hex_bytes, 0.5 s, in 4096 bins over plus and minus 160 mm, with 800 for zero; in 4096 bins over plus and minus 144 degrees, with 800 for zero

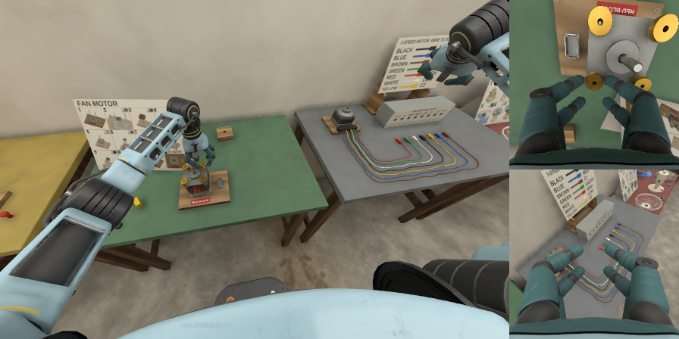R 518 206 491, 58 57 58, 71 0 -71, 28, tips 18 -22 131, 19 22 131, -19 22 131, -19 -23 131. L -203 504 428, 0 100 0, -97 0 -25, 28, tips 18 22 131, 19 -22 131, -19 -21 131, -19 21 131. Base. Camera 1445, 0 79 61, 100 0 0

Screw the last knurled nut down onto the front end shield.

8007FB801800800800BFF8008008008008008008008008008008008007FB8137FF8047FB7BDBE58008008008007F2806800800800800800800800800800
